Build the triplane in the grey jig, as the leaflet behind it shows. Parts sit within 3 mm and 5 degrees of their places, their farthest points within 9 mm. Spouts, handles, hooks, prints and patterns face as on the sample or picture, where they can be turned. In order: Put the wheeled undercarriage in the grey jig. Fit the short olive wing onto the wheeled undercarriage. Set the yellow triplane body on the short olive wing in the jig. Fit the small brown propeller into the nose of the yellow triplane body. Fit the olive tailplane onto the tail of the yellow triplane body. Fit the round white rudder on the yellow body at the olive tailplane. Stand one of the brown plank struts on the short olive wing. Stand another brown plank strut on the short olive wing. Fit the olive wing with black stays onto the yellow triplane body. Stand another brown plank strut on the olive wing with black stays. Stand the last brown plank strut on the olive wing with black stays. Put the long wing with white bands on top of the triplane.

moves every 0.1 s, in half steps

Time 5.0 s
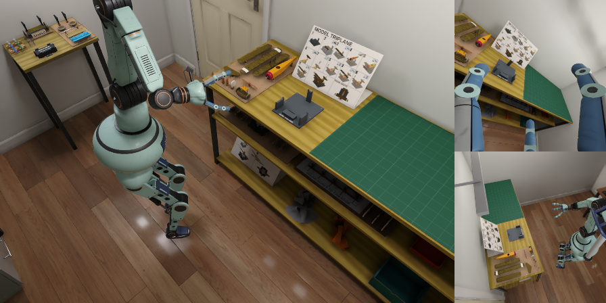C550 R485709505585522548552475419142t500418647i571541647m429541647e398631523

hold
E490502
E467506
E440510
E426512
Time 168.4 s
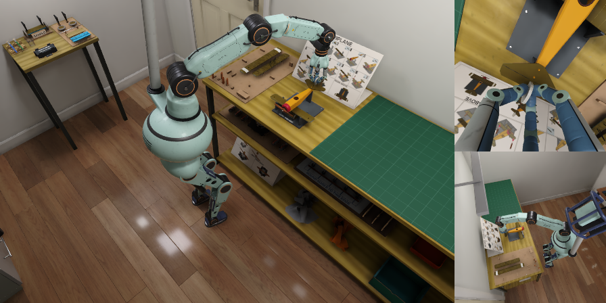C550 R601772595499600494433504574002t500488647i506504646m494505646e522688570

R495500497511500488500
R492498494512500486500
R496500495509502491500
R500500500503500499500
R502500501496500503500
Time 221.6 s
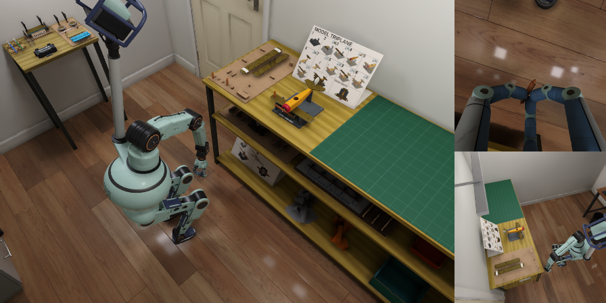C550 R433967591489597478449513585004t500486632i507504632m493504632e434824580

R502448501e495450497
R502456501e492458494
R500462500e491464491
R500464500e491466491
R500462500e492464494
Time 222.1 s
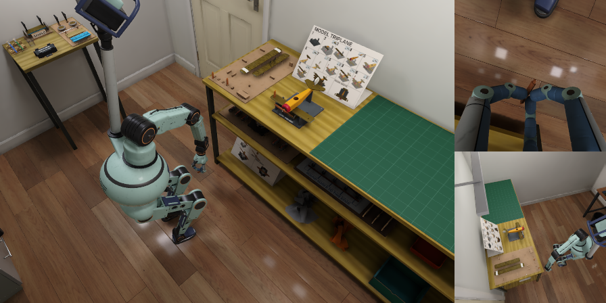C550 R433955591489597478449513585004t500486632i507504632m493504632e432812579

R502462501e492464494
R500460500e494462495
R500462500e494462495
R502462501e495464497
R500464500e496464498
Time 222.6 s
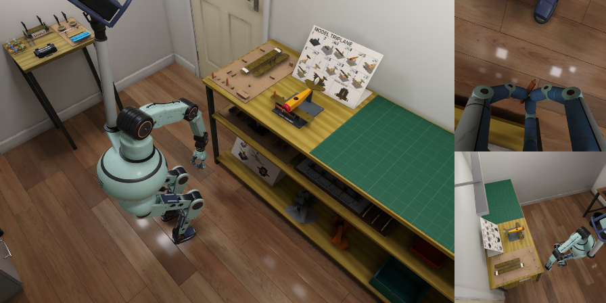C550 R433944591489597478449513585004t500486632i507504632m493504632e431802577

R500464500e498464499
R500464500e498464499
R500464500e498464499
R500462500e499462502
R500462500e499462502
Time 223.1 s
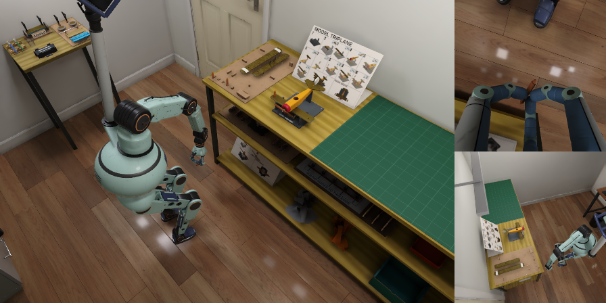C550 R433934591489597478449513585004t500486632i507504632m493504632e430792577

R500458500e501456503
R500458500e503454504
R502458501e503456504
R502456501e504454506
R502458501e504456506
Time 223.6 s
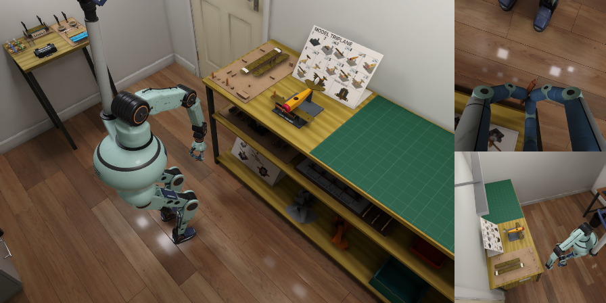C550 R434922591489597478449513585004t500486632i507504632m493504632e431780579

R500462500e502460505
R500464500e500462504
R500470500e499468502
R496480498e497478501
R495490497e497488501
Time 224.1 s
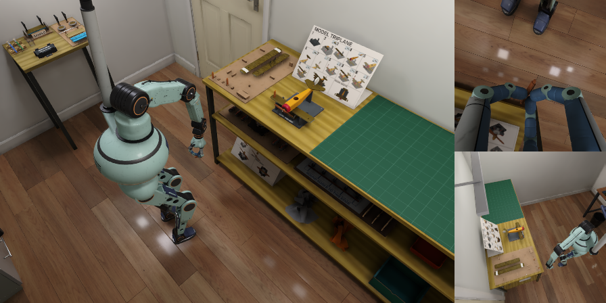C550 R433915591489597478449513585004t500486632i507504632m493504632e431771580

R495498497
hold
hold
hold
hold
